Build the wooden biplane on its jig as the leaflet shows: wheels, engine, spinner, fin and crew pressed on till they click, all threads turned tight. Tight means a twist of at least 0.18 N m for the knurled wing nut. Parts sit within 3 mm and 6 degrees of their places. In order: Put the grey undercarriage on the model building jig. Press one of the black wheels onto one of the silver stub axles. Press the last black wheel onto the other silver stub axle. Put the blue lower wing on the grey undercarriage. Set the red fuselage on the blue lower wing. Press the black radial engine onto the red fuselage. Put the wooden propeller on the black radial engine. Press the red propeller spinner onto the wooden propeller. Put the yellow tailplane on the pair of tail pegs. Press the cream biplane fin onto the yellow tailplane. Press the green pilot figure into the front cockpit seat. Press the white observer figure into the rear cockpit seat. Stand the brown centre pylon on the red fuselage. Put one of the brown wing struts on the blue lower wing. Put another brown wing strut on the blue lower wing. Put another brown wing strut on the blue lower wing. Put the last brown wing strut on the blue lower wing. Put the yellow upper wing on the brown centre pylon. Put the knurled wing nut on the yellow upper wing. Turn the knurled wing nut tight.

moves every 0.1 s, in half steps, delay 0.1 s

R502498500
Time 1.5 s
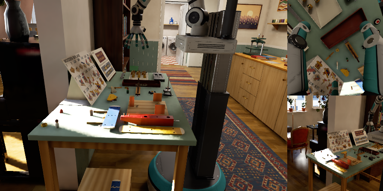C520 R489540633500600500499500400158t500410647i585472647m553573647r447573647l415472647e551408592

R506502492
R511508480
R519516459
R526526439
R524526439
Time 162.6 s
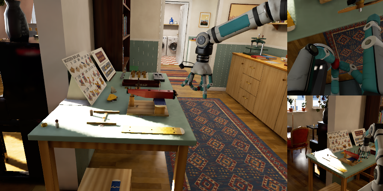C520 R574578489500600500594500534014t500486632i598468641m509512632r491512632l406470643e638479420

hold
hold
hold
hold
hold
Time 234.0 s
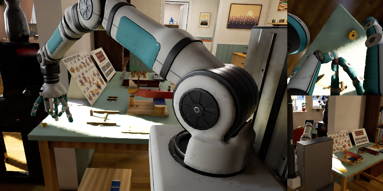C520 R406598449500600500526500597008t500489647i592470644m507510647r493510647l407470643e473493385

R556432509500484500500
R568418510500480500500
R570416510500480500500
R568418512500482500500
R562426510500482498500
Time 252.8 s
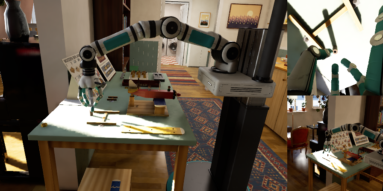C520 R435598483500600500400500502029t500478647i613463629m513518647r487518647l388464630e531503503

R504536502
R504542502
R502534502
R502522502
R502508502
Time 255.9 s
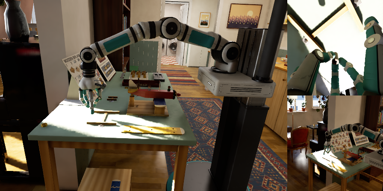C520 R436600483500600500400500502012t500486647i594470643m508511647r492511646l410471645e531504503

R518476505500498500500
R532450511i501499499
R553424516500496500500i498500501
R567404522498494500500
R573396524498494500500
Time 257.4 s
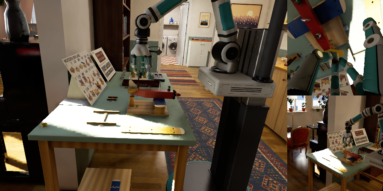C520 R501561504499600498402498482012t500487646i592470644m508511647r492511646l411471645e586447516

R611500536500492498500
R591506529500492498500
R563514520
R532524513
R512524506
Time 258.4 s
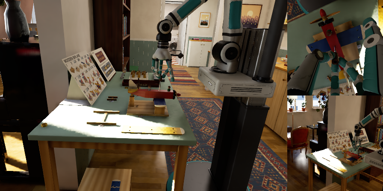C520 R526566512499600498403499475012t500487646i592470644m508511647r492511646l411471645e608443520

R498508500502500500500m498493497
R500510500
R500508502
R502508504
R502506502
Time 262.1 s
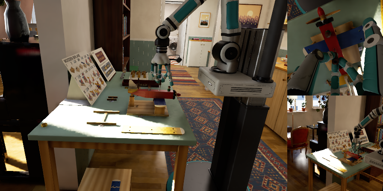C520 R525572512501600496403500475012t500487646i592470644m508511647r492512646l411471645e602444519

R500500500
Rm496494495r501496498
R500498502
R500498504
hold
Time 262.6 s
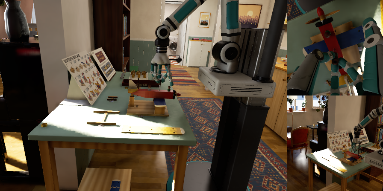C520 R525573511501600496403500475012t500487646i592470644m508511646r491511646l411471645e602444519

R502500504
hold
Rm497494497
R502500502
R502502500
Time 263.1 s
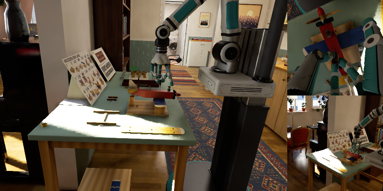C520 R525573512501600496403500475012t500487646i592470644m508511646r491511646l411471645e602444519

hold
hold
hold
R502512502
R500526502
R500528502
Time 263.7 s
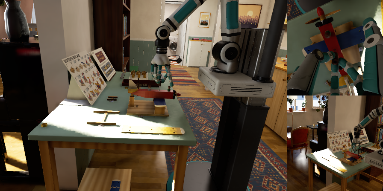C520 R525574512501600496403500475012t500487646i592470644m508512647r491511646l411471645e600444519

R502524502
R502520502
R502518502
hold
hold
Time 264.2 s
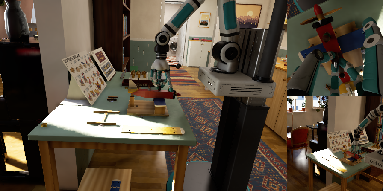C520 R525581512501600496403500475012t500487646i592470644m508512647r491511646l411471645e595445519

hold
Rt500505497m498495498r502498499
R500500502t500502499m499498499r501499499
Rt500499500m500501500r499500500
Rr499500500
Rt500499500m501501500r499501500
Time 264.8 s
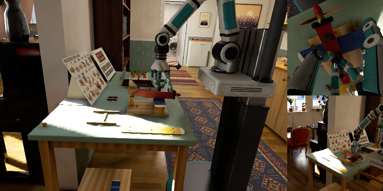C520 R525581511501600496403500475013t500486647i592470644m508512647r491512646l411471645e595445519

hold
Rt500497500i501500499m502503500r498503500l498499499
Rt500493500i508498495m504505500r496505501l491497495
Rt500494500i513496492r497505501l487496493
Ri513496492l483495489
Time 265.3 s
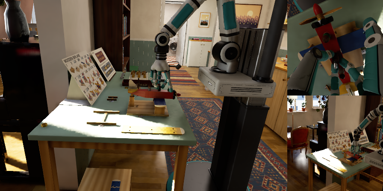C520 R525581512501600496403500475021t500482647i593470643m510515647r489514646l408470643e595445519

Ri512496491l486496490
Rl491497493
R502498502i504499496l494498495
R502490502i504499496
R502476504
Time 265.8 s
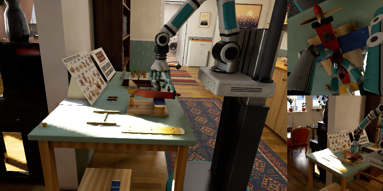C520 R525581512501600496403500475028t500478647i608465634m513518647r487518647l390464631e595445519

R500460504i504499497
R500450504
R502454504i504499496
R502466504i503499497
R502482502
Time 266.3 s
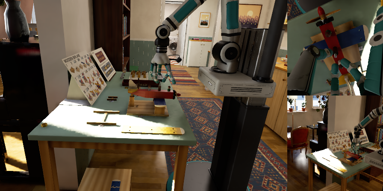C520 R525571512501600496403500475028t500478647i611464631m513518647r487518647l388464630e603444519

hold
hold
hold
hold
R493500518t500502500m499498500r502498500
R483500539500496500500t500503499m499498499r502498499
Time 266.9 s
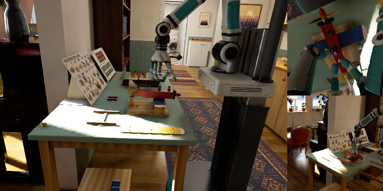C520 R525569512501600496403500475028t500478647i613464629m513518647r487518647l388464630e604444519

R468498569500492500500t500508496i497501503m495493496r505494496l503501502
R455498594502488502500t500501499i500499500m499499499r501499499l499500499
R448500610502486502500t500504498i498500502m497496498r503496498l501500501
R446500616502486502500t500508497i496501503m496494497r504494497l503501503
R446504618504486502500t500511494i493503506m494492495r506491495l506502505
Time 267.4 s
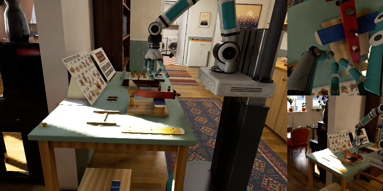C520 R515569531501600496406500467018t500483645i612463630m510514645r490514645l389464630e595445523

R446512616504486502500t500495503i503499498m503503503r497504503l498499498
R446528612504486502500m504506504
R450542606504486502500l495498496
R459550589504488502500
R468552569504492502500
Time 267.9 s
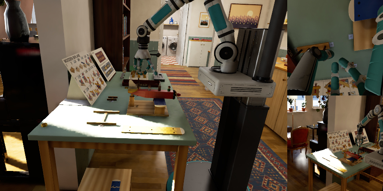C520 R500575562501600498411500455020t500482646i612463630m511514646r490514646l388463630e576452534

R483546541
R495538516502498502500
R500520504
R502506500
hold
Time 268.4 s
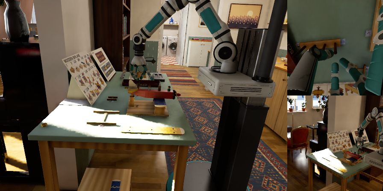C520 R495586572500600499413500451022t500481646i613463629m511515646r489515647l387463629e567459540

hold
hold
hold
R502498498
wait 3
R502510500
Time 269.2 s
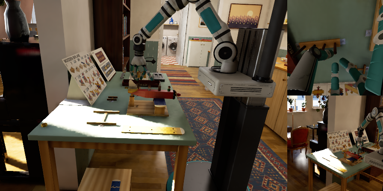C520 R495586572500600500413500451022t500481646i613463629m511515646r489515647l387463629e567459540

R502522500
R502536500
R502542500
R502536500
R502522500
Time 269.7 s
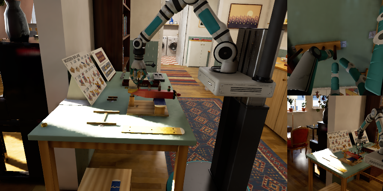C520 R495594572500600500413500451022t500481646i613463629m511515646r489515647l387463629e563462542

R502510500
hold
hold
Rt500501500m499499500r501498500
Rt500505500m497497500r503496500
Rm497496500r503495500
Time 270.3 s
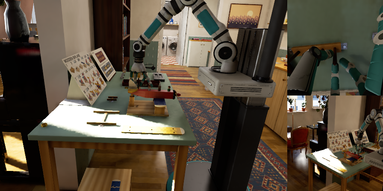C520 R495597572500600500413500451020t500482646i613463629m511514646r489515647l387463629e562463543

Rt500505500m497496500r503495500
Rt500505500m497496500r504495499
Rt500505500m497496500r504495499
Rt500505500m497496500r504495500
Rt500502498m499498498r502498498
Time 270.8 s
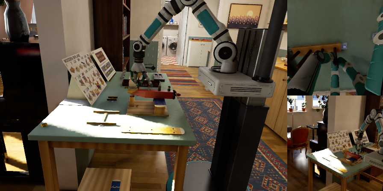C520 R495597572500600500413500451007t500489647i613463629m507510647r493509647l387463629e562463543

Rt500505496i497501503m497496496r503496496l502501502
Rt500507495i494502505m496495496r504495495l506502505
Ri494502505l507502506
Ri494502505l506502505
Ri494502505l506502505
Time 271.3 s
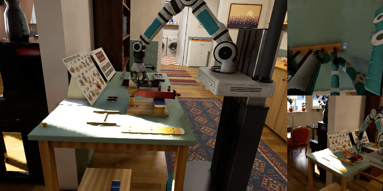C520 R495597572500600500413500451006t500489646i607465634m507509647r494508646l393465634e562463543

R502492500i494502504l506502505
R502486500i494502504l506502504
R502476500i494502504
R502470500i494502504l503501502
R502470500i493502504l505502503
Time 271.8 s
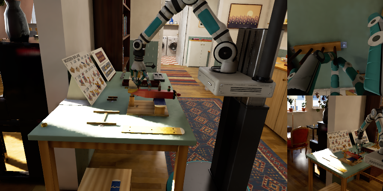C520 R495593572500600500413500451006t500489646i598468640m507509647r494508646l401468640e563462542

R502476500i493502504
R502484500i494502503l503501502
R502494500r503496497l503501501
hold
hold
R506486492500498500500l503501501
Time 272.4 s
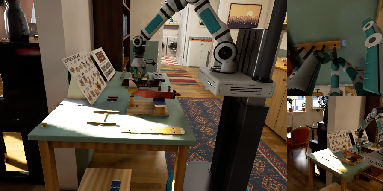C520 R495589572500600500413500451006t500489646i590470645m507509647r494508646l407470644e566460541

R509468478500496500500
R513440458500492500500
R518420441500490500500
R522406431500488500500
R525404425498486498500
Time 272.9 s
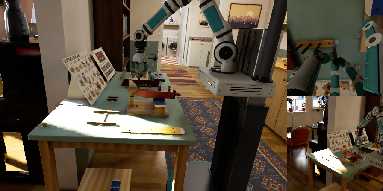C520 R497578563500600500415500447006t500489646i590471645m507509647r493508646l410471644e574454535

R527410417498484498500
R527424407498484498500
R532444395498482498500
R534466387498480498500
R536488383496480500500
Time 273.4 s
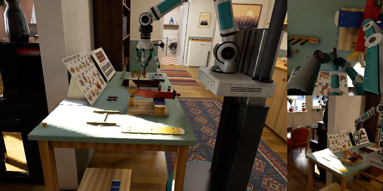C520 R505556539500600500424500435006t500489646i590471645m507509647r493508646l410471644e593445523

R536504383496478500500
R536522385496478498500
R534538387496480498500
R532554393498482500500
R531564401498482500500
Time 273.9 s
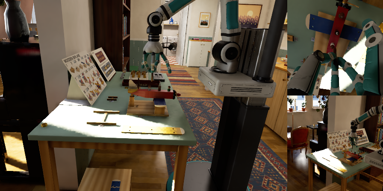C520 R515559507501600499438499421006t500489646i590471645m507509647r493508646l410471644e601444518

R525564417496484498500
R520558437496488500500
R513550464498492500500
R507540484
R502522496
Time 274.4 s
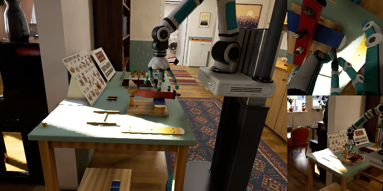C520 R521575487502600498449499414006t500489646i590471645m507509647r493508646l410471644e593446513

hold
hold
R502498502
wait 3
R502498504
hold
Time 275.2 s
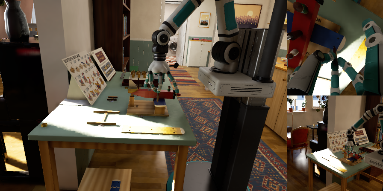C520 R521578486502600498449499414006t500489646i590471645m507509647r493508646l410471644e591446512

hold
hold
R500504502
R500508502
R502510502
R502508502
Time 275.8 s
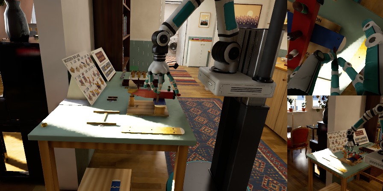C520 R521579487502600498449499414006t500489646i590471645m507509647r493508646l410471644e590447512

R502508502
R502506502
R502504502
R502500502
hold
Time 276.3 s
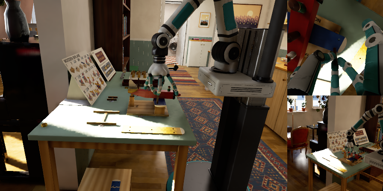C520 R521581487502600498449499414006t500489646i590471645m507509647r493508646l410471644e588447512

hold
R502500502
R502504502
hold
hold
hold
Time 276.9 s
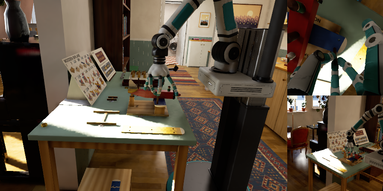C520 R521582487502600498449499414006t500489646i590471645m507509647r493508646l410471644e588447511

Rt500503498m498497498r502498499
Rt500501500m500499500r500499500
Rt500499500m500501500r500501500
Rm501501500r500501500
Rt500499499r499501499
Rt500499500m501501500
Rt500495500i502500499m503504500r497504500l499500499
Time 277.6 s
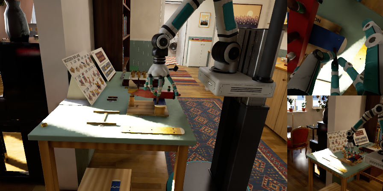C520 R521582487502600498449499414010t500487646i590471645m508510647r492510646l410471644e588447511

Rt500494500i511496494m503505499r497505500l489496494
Ri513496492m503504500l484495490
Ri513496492r498503500
Ri512496491l489497492
Ri509497493l493498495
